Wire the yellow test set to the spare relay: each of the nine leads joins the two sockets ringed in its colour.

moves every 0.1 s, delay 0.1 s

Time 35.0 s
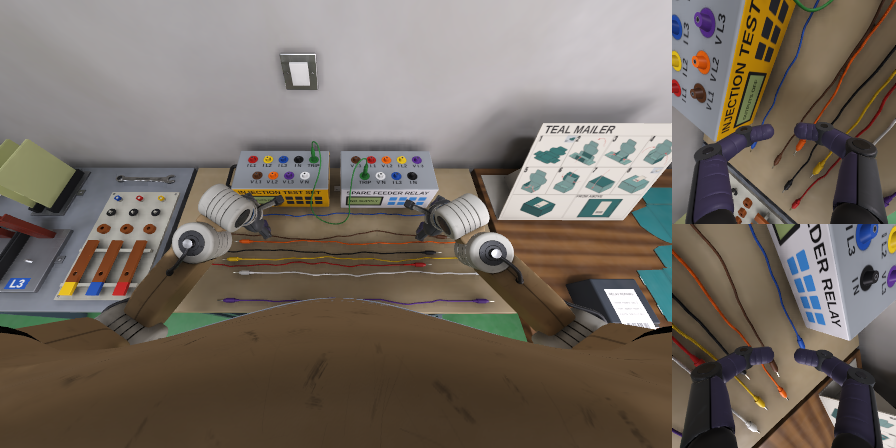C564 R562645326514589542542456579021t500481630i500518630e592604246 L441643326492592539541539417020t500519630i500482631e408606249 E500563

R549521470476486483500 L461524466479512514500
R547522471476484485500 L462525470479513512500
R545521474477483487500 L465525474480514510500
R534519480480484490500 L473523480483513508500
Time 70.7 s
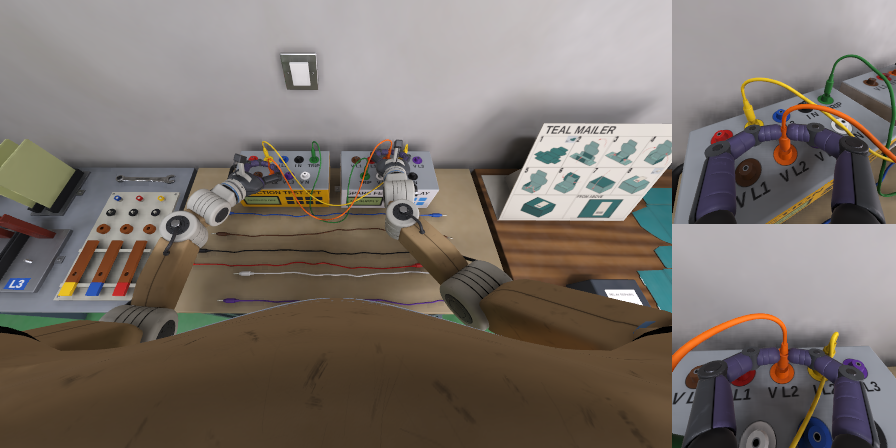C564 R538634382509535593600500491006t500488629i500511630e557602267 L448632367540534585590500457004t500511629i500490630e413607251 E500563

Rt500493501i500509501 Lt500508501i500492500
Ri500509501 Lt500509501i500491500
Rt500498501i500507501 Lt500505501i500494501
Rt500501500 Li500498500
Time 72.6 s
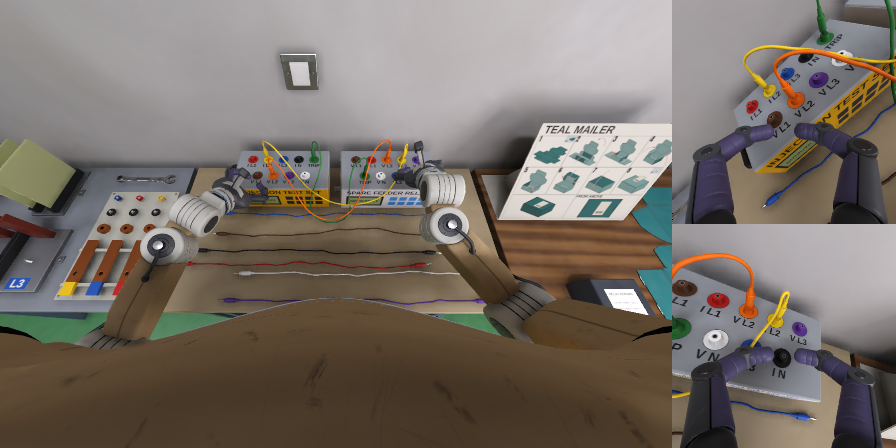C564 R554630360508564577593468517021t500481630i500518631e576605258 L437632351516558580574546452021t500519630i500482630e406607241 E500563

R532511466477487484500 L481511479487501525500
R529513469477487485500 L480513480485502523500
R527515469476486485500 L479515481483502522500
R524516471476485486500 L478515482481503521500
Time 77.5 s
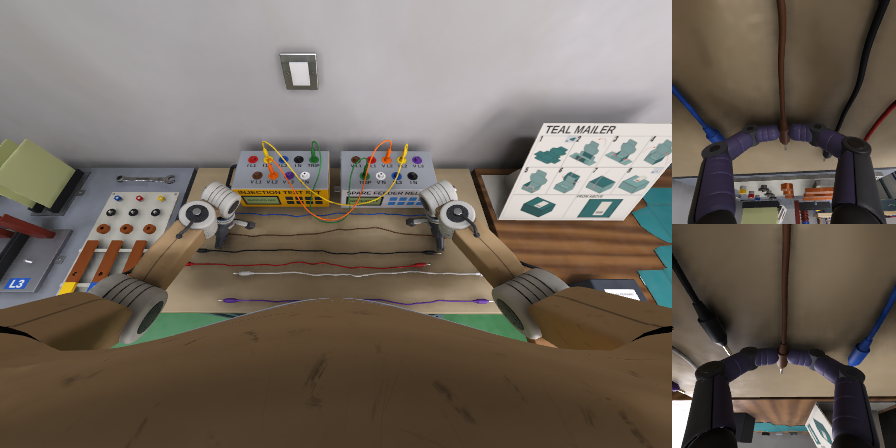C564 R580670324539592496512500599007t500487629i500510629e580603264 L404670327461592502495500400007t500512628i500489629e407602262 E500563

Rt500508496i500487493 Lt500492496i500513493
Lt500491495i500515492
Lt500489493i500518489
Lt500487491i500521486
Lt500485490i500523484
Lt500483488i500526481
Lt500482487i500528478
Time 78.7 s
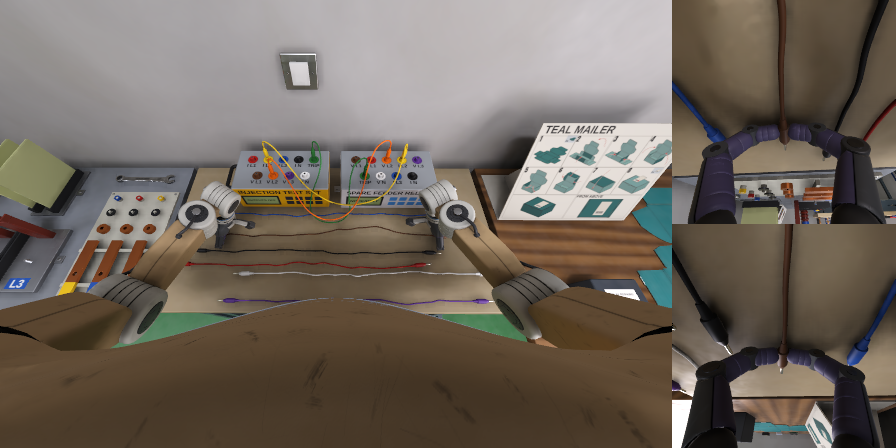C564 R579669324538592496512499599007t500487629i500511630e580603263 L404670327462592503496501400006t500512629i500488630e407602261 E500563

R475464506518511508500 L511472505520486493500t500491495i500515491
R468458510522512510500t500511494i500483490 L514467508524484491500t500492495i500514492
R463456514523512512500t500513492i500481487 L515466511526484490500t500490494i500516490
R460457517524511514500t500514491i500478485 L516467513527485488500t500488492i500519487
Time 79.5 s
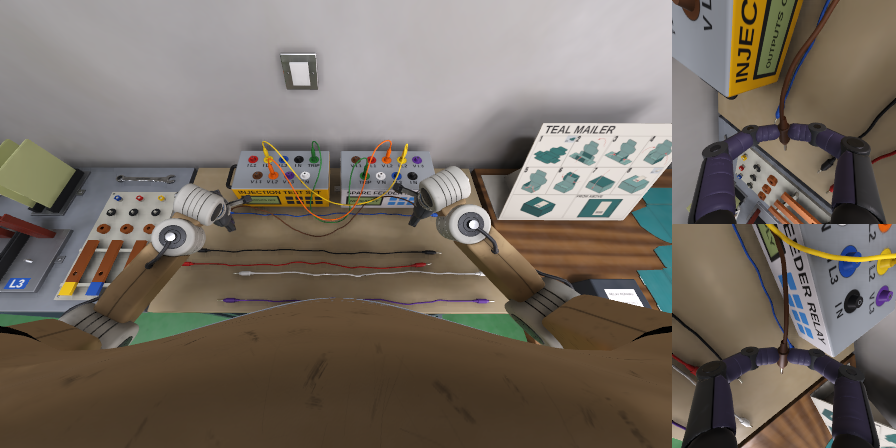C564 R553639337515589542546456577007t500487629i500510630e585603261 L415646337478585548539553424006t500512629i500489630e397602249 E500563

R457461530522504519500t500520486 L517469521525494481500t500480486i500529477e501502486
R458463534521503522500 L518469523524496479500e511507484
R459466537520502523500 L517470525522498477500e515508485
R461470539518501525500 L517473525519500474500e515508490
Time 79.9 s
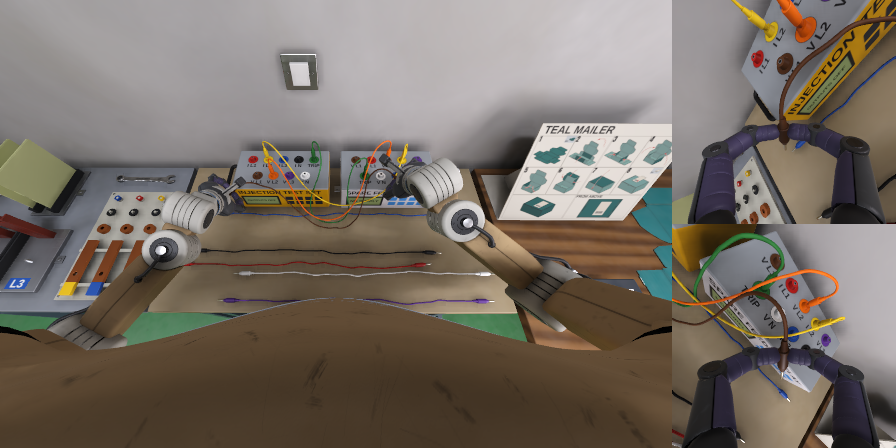C564 R535623350496574568563450559006t500488629i500511630e584600267 L423633346493568573560561449006t500511629i500488630e396603244 E500563

R465474542516499526500e450512487 L516476525516501472500e509503500
R470484542512499526500 L514481525511503470500
R475494541508498527500 L513485525507504469500
R479507539505498528500 L512493523503504468500
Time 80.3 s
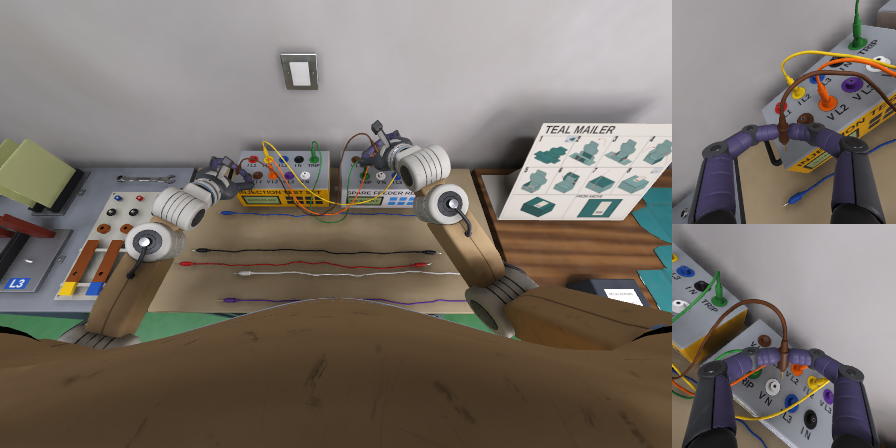C564 R519612368474552581580464549006t500488629i500511630e567604265 L430623358515548587581544462006t500511630i500488630e400605243 E500563

R484522535501498528500 L510501521499503468500
R490529526499498524500 L507506516497502474500
R495528513499499516500 L505507509497502484500
R499522504499499508500 L503506503499501493500t500484488i500526480
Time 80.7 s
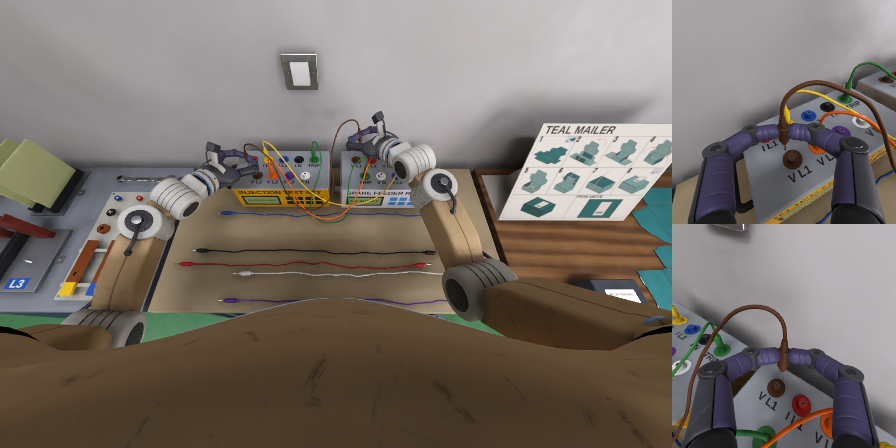C564 R512616382458538582587490549006t500488629i500511630e558601270 L434622366535537586591510459006t500511630i500488630e402604250 E500563

R500513499t500518488i500472478 L501504500t500487491i500522485
R502506499t500514491i500476483 L501501499500500500500t500491494i500517490
R501502499t500512493i500480488 Lt500492495i500516491
Rt500509495i500484491
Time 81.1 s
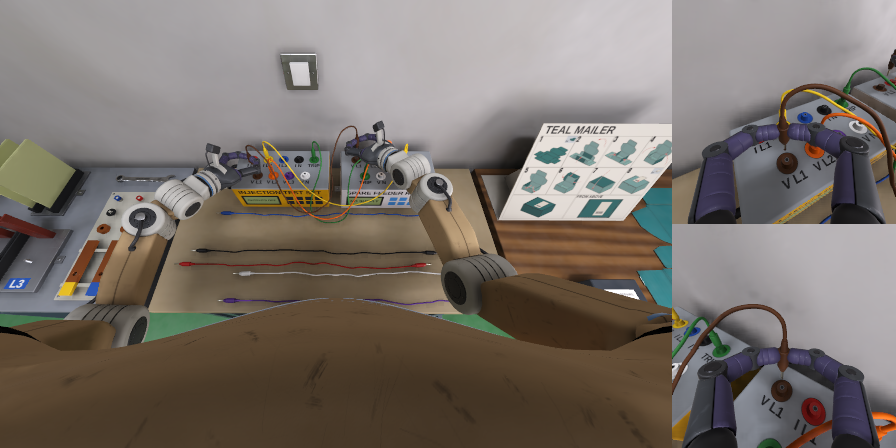C564 R511624384453534581587500550006t500488629i500511630e557600271 L435625368540534585591500458006t500511630i500488630e402604252 E500563

hold
hold
hold
hold
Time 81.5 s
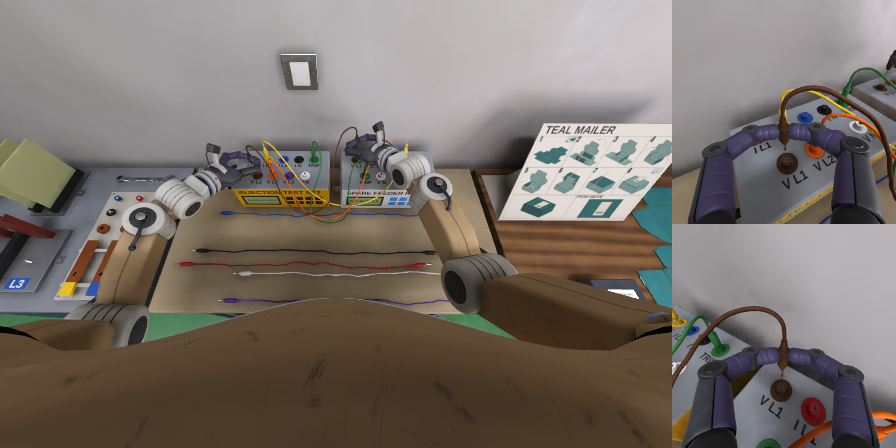C564 R511625384453534581587500550006t500488630i500511631e557600272 L435625368539534585591500458006t500511630i500488630e402604252 E500563

R502499498
hold
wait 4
R501504497 L501503496
R502510496 L501507494
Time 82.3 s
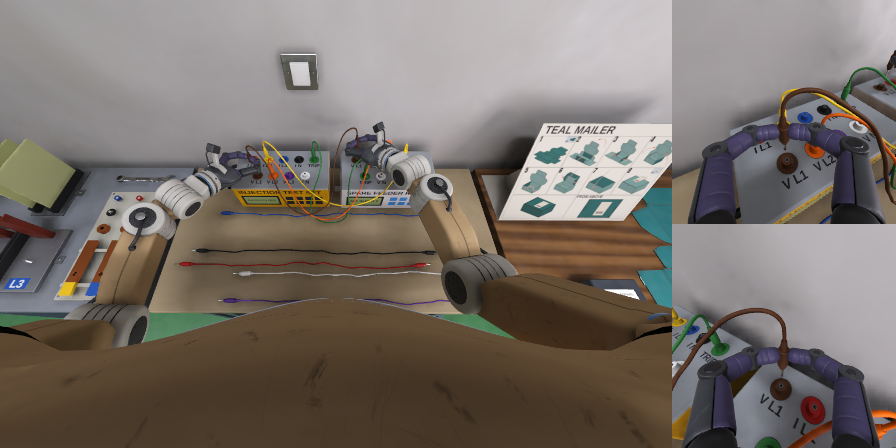C564 R511625384453534581587500550006t500488630i500511631e557600271 L435625368539534585591500458006t500511630i500488630e402604252 E500563

R502512497 L501509495
R502510498 L501509497
R501508499 L501509499
R501507499 L501507499
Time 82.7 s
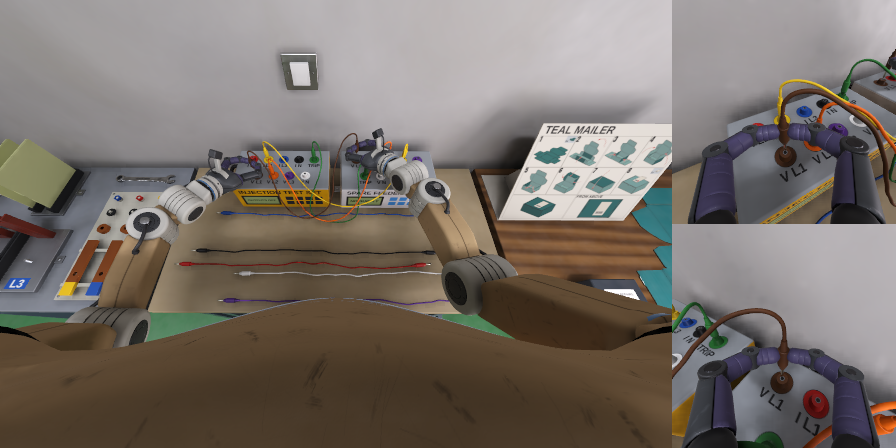C564 R511629384453535581587500550006t500488630i500511631e558600271 L435629367539534585591500458006t500511630i500488630e403604250 E500563

R502505498 L501505499
R502504497t500510494 L501504498
R503504496t500512492i500481487
Rt500514491i500478485 L501501498t500490494i500517489
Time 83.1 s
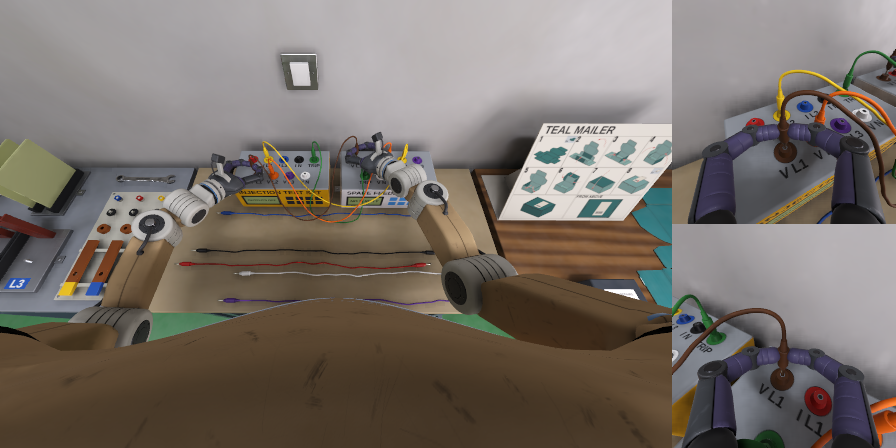C564 R511631383453534581587500550006t500488630i500511631e557600271 L435631367540534585591500458006t500511630i500488630e404605251 E500563

Rt500516489i500475482 Lt500488492i500520486
R501502499t500518488i500473479 Lt500486491i500523484
Rt500519486i500470476 Lt500484489i500525481
Rt500520485i500469474 Lt500483488i500528478
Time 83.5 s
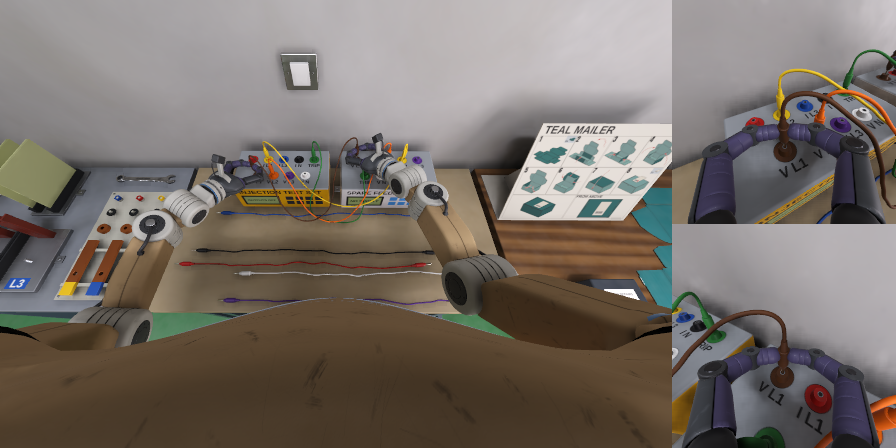C564 R511632383453534581587500550006t500488630i500511631e558600271 L435632367539534585591500458006t500511630i500488630e404605251 E500563

Lt500481486i500530475
R502503498 L501502498
R502506498 L501505498
R502509498 L501508498
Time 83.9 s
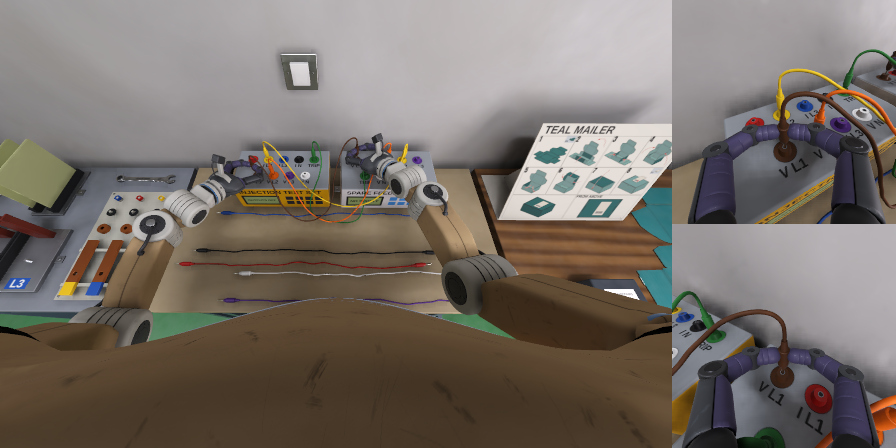C564 R511632383453534581587500550006t500488630i500511631e557600272 L435632367540534585591500458006t500511630i500488630e404605251 E500563

R502509498 L500510498
R502512498 L500509498
R501514498 L500511497
R502515498499500500500 L501512497
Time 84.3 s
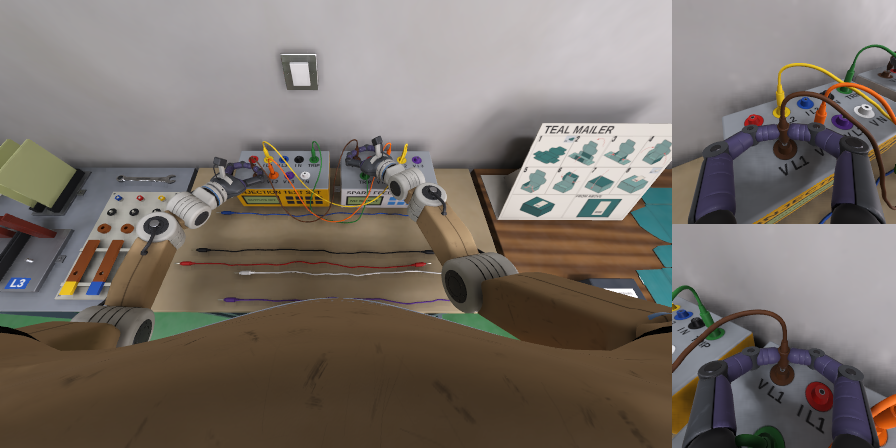C564 R511634384453533582587499550006t500488629i500511631e557600273 L435634367540533586591501458006t500511630i500488630e404605252 E500563

R502513498 L500513497
R502512498 L500513497
hold
L500509497
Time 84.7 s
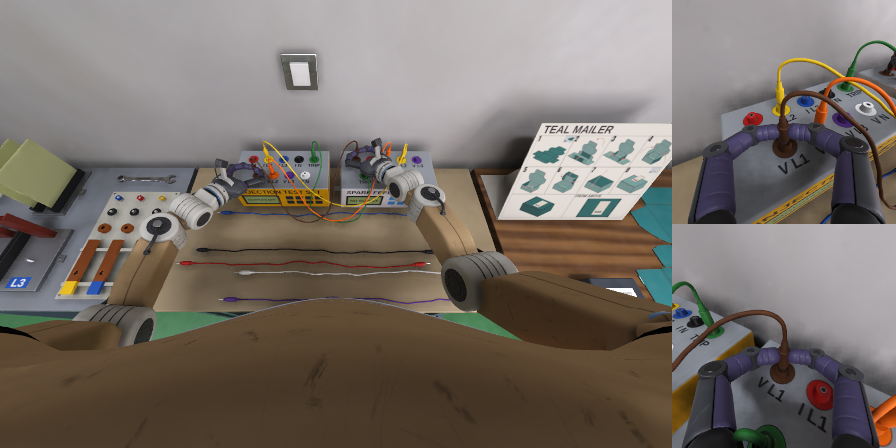C564 R511635384453533582587499550006t500488629i500511631e557600274 L435635368539533586591501458006t500511630i500488630e404605253 E500563

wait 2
R502508498 L500506497
R502503498 L500502497
R502500498 L500500497
R501497498 L500497497
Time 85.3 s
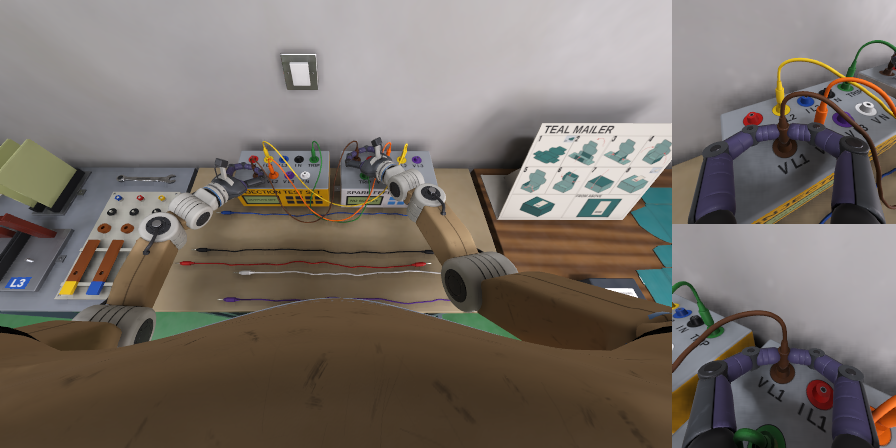C564 R511635384453534582587500550006t500488629i500511631e557600273 L435635367539534585591501458006t500511630i500488630e404605252 E500563

hold
hold
Rt500518487i500471477 Lt500485489i500524483
Rt500513491i500478484 Lt500495497i500509496
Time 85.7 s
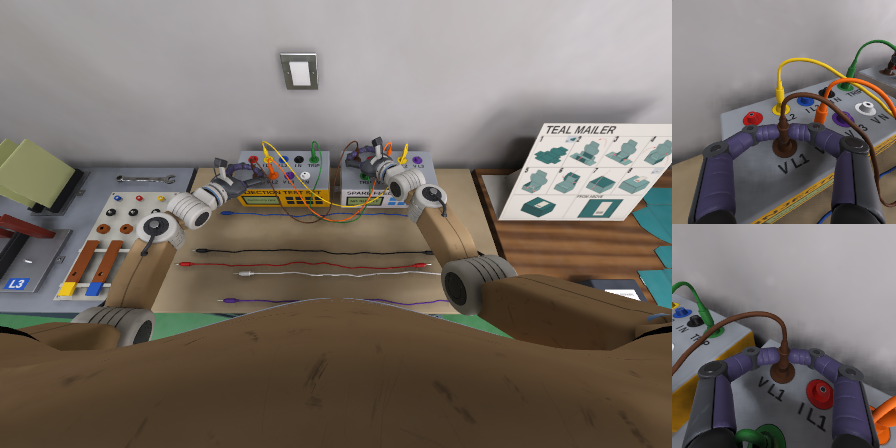C564 R512635383453535581587500550006t500488630i500511631e557600271 L435635366539535585591500458006t500511630i500488630e404605250 E500563

Rt500502497i500494494 Lt500501500i500499500
Rt500494500i500506499 Lt500503500i500497500
Rt500493501i500508500 Lt500505500i500495500
R501498499t500493501i500509501 Lt500507500i500494499
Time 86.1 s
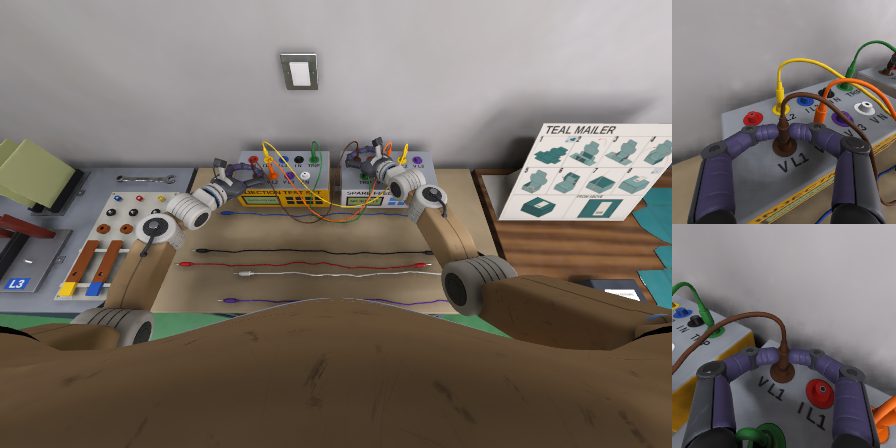C564 R512635382453534582587500550007t500487629i500511630e557600271 L435634366539534585591500458008t500512630i500487631e404605250 E500563

Rt500495501i500506501 Lt500505500
Rt500497500i500502500 Li500498500
Rt500498500i500499500
hold
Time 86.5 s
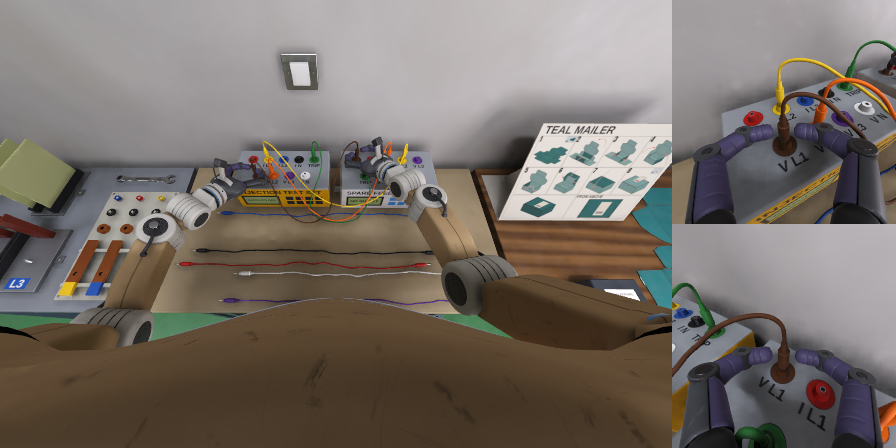C564 R512634383453534581587500550024t500479630i500519630e557600271 L435635366539535585591500458021t500519630i500481631e404605250 E500563

Rt500501500
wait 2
R501496498t500501500 L501498498
R502493497t500501500 L500497497
R504485494t500501500 L499495494500500502500
R506477490500500498500t500501500e507506491 L496493491500501505500
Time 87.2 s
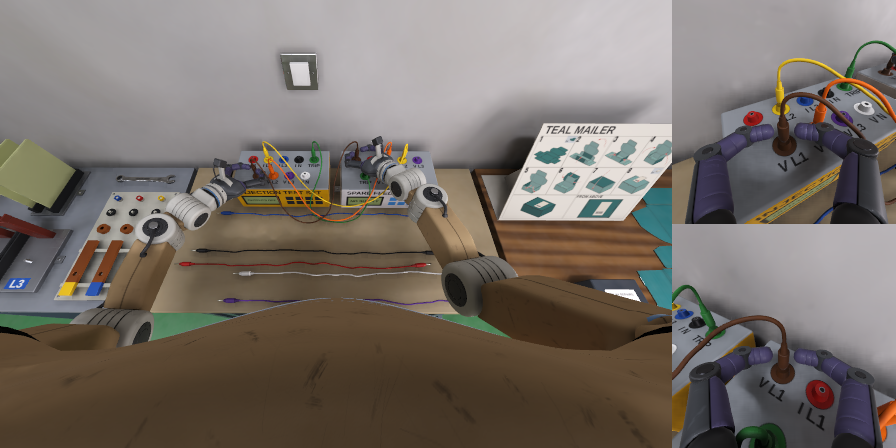C564 R512633382453534581587500550021t500480630i500518630e557601270 L435634366539535585591500458021t500519630i500482631e404605250 E500563

R509467483501500492500t500501500 L492491483500502514500
R512461476501500486500 L487491476499502523500
R514467471500499483500 L483493472498502528500
R515477470499499481500 L481496471496502530500e478492484
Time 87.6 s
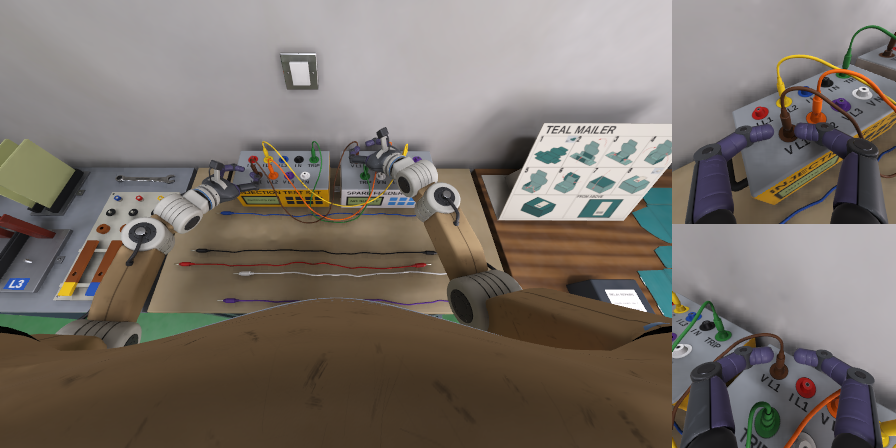C564 R514624378456537582587493550021t500481630i500518630e560604263 L432632361536540584589512456021t500519630i500482631e400604244 E500563

R516488470498499481500 L481500471494502530500e480491486
R517495470497500481500 L480503471493501530500
R518502467495499480500 L479505470491501529500
R519507465493499480500 L478507469489500528500
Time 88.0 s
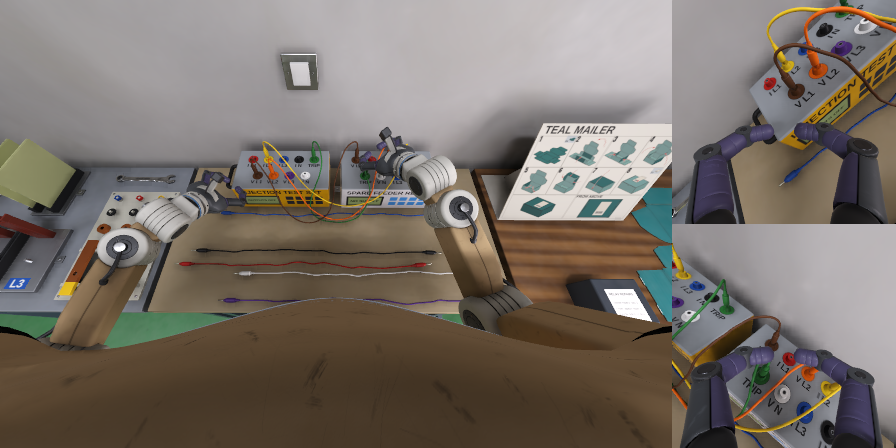C564 R522616364468551580580469551020t500481630i500518630e566607257 L422633348515558580573548452021t500519630i500482631e392601237 E500563

R520512463491498480500 L476508468487500527500
R521516461488497479500 L475510468484500527500
R523521459486496478500 L474513467482500525500
R525525457484496478500 L473515467480500523500
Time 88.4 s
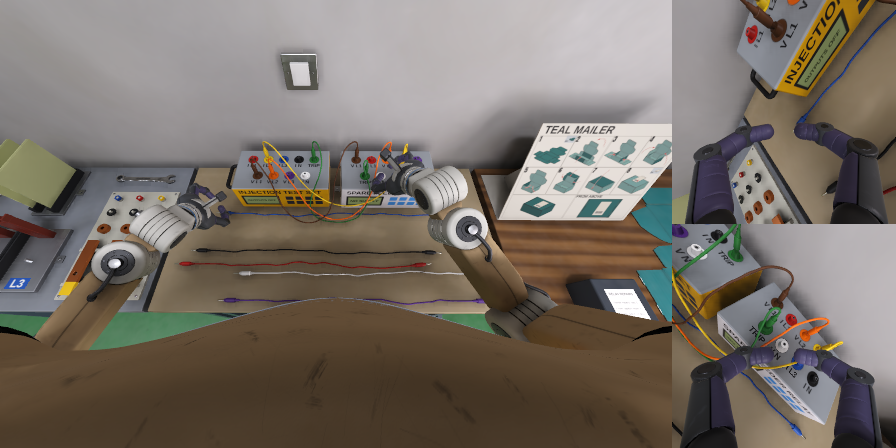C564 R530621349482567572568455558020t500481630i500518630e579606257 L411637335490573568551563441021t500519630i500482631e386598235 E500563

R527529455482494479500 L471517466478501522500
R528531453479492480500 L471518466476503520500
R528533453478491481500 L472518467475504516500
R527533455478489481500 L474519468474505513500
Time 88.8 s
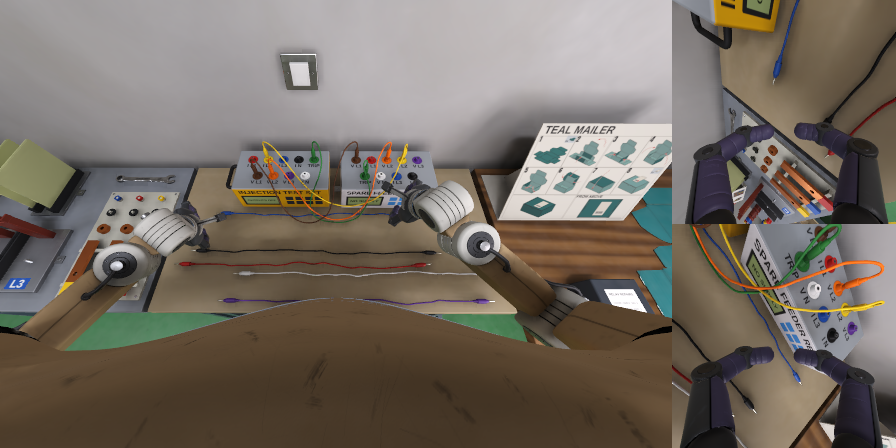C564 R540633331499585553549454574020t500481630i500518630e588604255 L399644321467583545530555422021t500519630i500482631e382595237 E500563

R527535458477487482500 L475521471474507510500
R526535460476486484500 L477521473474509508500
R524535462476485485500 L479521476475511506500
R521533466478484487500 L481519479477511504500
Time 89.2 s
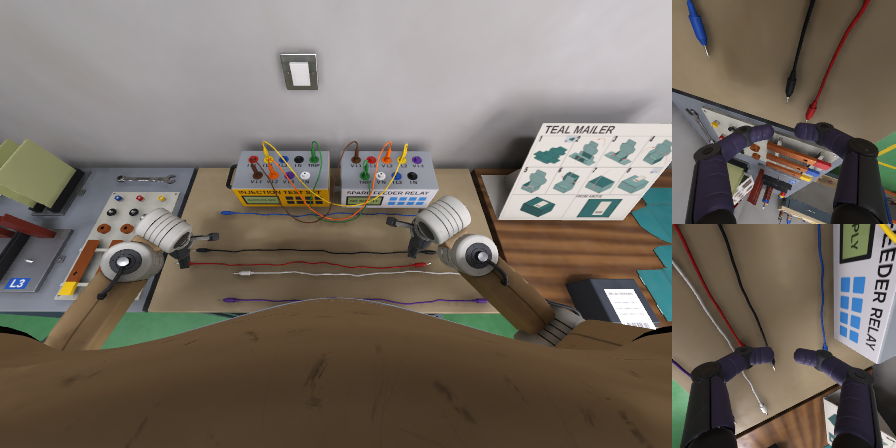C564 R550645315513595530527468591020t500481630i500518630e586606248 L389652310458588521517531406021t500519630i500482631e391601234 E500563

R516529473480485489500 L486517484482509502500
R512523481484487491500 L491514488488506501500
R507515490490492495500 L495509493495503500500
R503508495496496498500 L498504497499501500500
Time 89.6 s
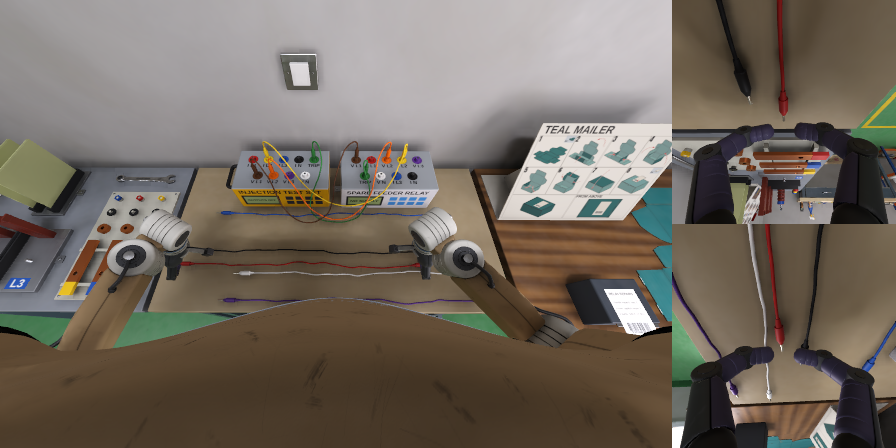C564 R558659302526596505503494600020t500481630i500518630e584607245 L382660302455589501502503400021t500519630i500482631e395603235 E500563

hold
R501500499500500500500
L501499499
hold
